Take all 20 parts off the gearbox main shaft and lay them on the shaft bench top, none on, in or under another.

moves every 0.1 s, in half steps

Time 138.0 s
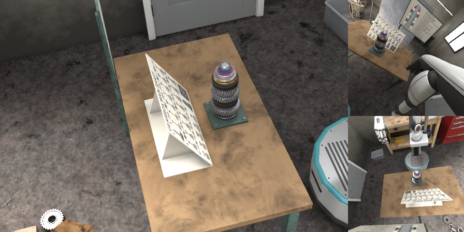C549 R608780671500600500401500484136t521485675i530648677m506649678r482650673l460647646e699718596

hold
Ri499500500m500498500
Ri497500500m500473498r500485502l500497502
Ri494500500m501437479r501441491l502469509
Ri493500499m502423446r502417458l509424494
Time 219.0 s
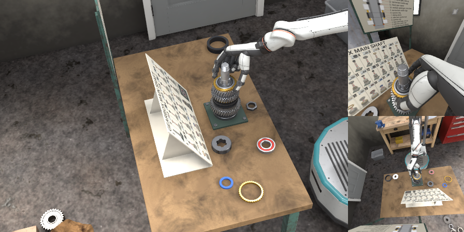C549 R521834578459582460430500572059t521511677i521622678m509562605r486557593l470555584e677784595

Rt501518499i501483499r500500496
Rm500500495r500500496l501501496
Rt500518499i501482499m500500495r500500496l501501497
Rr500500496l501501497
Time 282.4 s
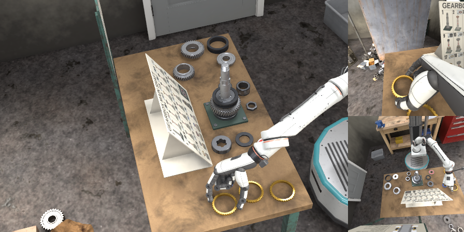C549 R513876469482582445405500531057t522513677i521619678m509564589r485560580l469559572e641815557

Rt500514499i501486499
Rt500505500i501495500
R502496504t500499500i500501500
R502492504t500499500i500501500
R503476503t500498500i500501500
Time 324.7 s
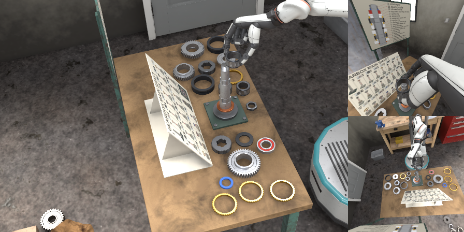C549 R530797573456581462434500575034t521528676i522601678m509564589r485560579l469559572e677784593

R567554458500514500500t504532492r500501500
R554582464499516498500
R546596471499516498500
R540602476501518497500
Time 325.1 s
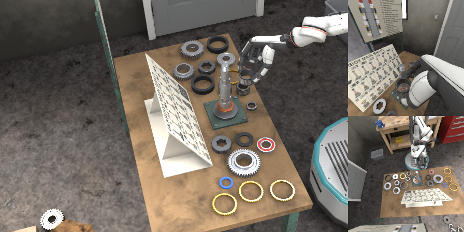C549 R542816566451581468444500583034t521527676i522601678m509564589r486561580l469559572e691781594

R536602478501518497500
R534602477501518497500
R532604479499518498500
R531604480499518498500
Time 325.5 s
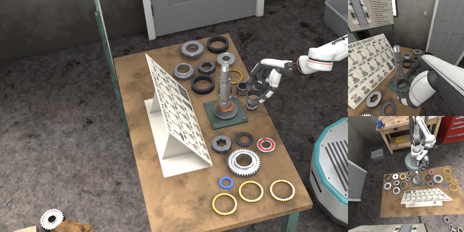C549 R549839561447581475457500590034t521527676i522601678m509564589r486561580l469559572e693781595

R529606481499518498500
R523604483499516498500
R521604489499512498500
R515598494501508497500
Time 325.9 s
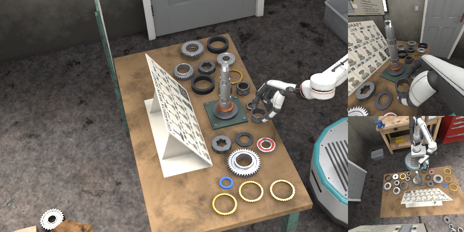C549 R553859558446581480466500594034t521527676i522601678m509564589r486561580l469559572e689782592

R507582497
R502552499
R503528503
R503510503
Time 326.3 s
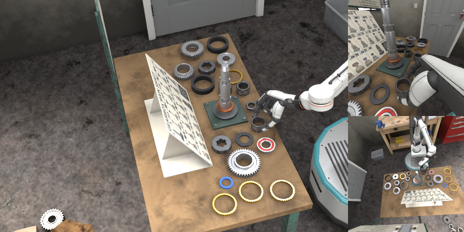C549 R554873558446582481467500594034t522527676i522601678m509564589r486561580l469559572e685783589

hold
R501498502500502500500
hold
hold
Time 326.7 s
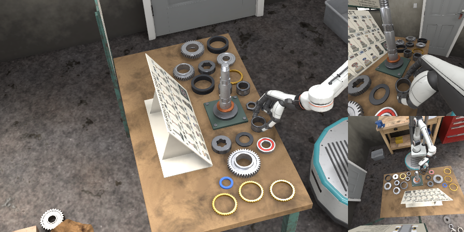C549 R554873558446582482468500595034t522527676i522601678m509564589r486561580l469559572e684783589

Rt502525495i502474493
Rt501508499i501491499
R501496502t500499500i501500500
R501492502t500499500i501501500
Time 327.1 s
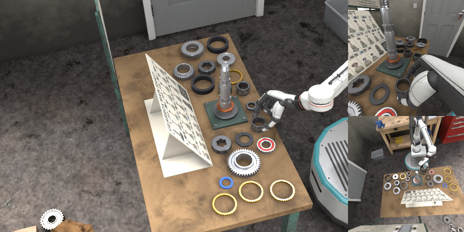C549 R554873558446582482468500595037t522525677i522602679m509564589r486561580l469559572e684783589

R499478503t500499500i500502500
R496462511498498501500t500499500i500502500
R484448529500492500500t500496500i500507500m500499503r500499502l500499502
R469442548500482500500t500491500i500512500m500499508r500496505
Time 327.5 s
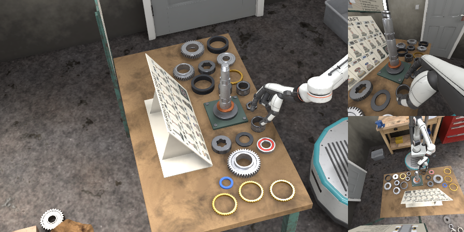C549 R551864562447582479464500593042t522522677i522607679m509563591r486560581l469559573e687782591

R457452567500474500500t500494500m500499508r500497509l501497507
R453470577500468500500m500500509r500499506l501499504
R447486580500466500500i499501500m500499508r500500504l501498507
R444494572498466501500t499501500m500499507r500500503l501499506
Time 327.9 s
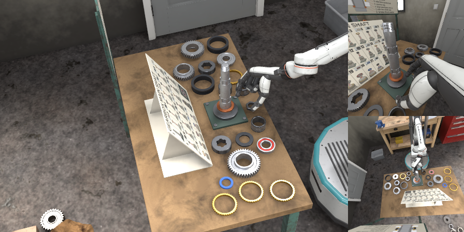C549 R542859574453582468445501584050t522517677i522615679m509562601r486558588l469557579e690782595

R437506556499470503500r500500503
R432516538502476504500r500500503
R435528511501486502500r500500503l500500501
R443534490
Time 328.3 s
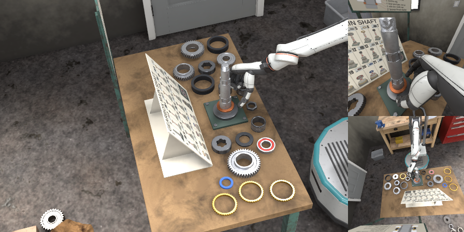C549 R526863581460582460430501572049t521518677i521615679m509562605r486557593l470556584e679783595

R461528480
R478518484r500500501
R492508491
hold
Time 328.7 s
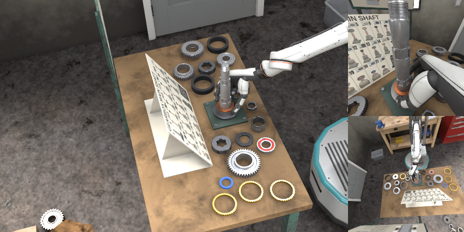C549 R521867579459582460430500572049t521518677i521615679m509562605r486557594l469556584e672785594

hold
Rt500503500i500497500
Rt500505500i500495500
Rt500505500i500495500
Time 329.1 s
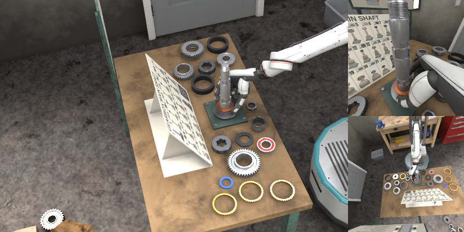C549 R521867578459582460431500572044t521521677i521611679m509562605r486557594l469556584e672785594

Rt500499500i500494500
Rt501510499i501489498m500500499r500500498l501500499
Rt501522497i502478496m500500496r500500496l501501496
Rt502532494i504470493m500500495r500500496
Rm500500495r500500496l501501496
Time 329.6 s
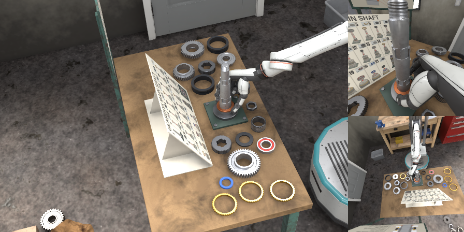C549 R521867578459582460431500572042t521522676i522608678m509562601r486557590l470557581e672785594

Rt502533494i504470494m500500495r500500496l501501497
Rm500500496r500501496l501501497
Rt502532494m500500496r500501496l500501497
R502494499m500500496r500501496l500501497
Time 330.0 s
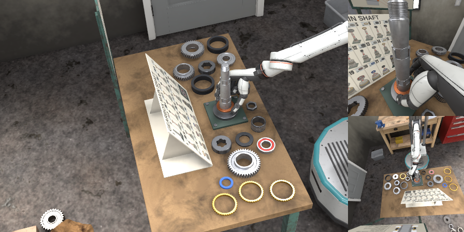C549 R521867578459582460431500572042t521523677i522609678m509562596r486558586l470558577e672785594

R502474499
R503448501m500500496r499501496l500501497
R503416501
R502396499t504532494m500501497r499501497l500501498
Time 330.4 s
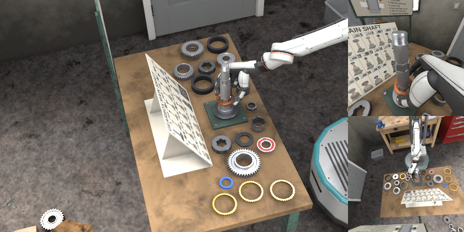C549 R521854578459582460431500572041t520523677i522609678m509562591r486559581l469559573e674784595

R502388499
R503386501m500502499r500502499l500500499
R503386501
R501384502
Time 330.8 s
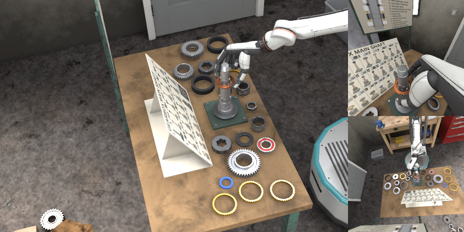C549 R522829578459582460431500572042t521523677i522609678m509564589r486560580l469559572e677784595

R500386500
R502390499
R505398496
R509414490
